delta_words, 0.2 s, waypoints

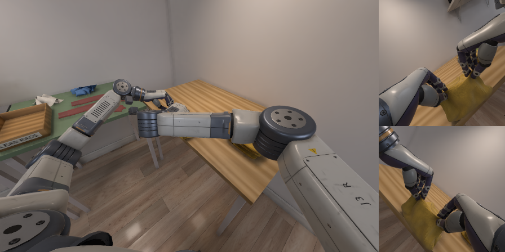R -45 346 452, 16 88 44, 45 -47 76, 1, tips 15 39 125, 20 55 127, 4 55 126, -12 46 121, -28 49 109. L -97 345 534, 50 87 4, -81 48 -33, 0, tips 16 -39 125, 23 -52 126, 4 -53 126, -13 -47 122, -27 -49 109. Base. Head 17 40. Camera 455, 0 64 76, 100 0 0

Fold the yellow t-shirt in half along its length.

R right 6 up 10 away 4 cw 1 close 1t502524490i500483494m501493496r501499500l500501500 L right 6 up 9 away 4 tipaway 1t502476490i497514495m500507497r500499499l500500500 B500500500 E499500
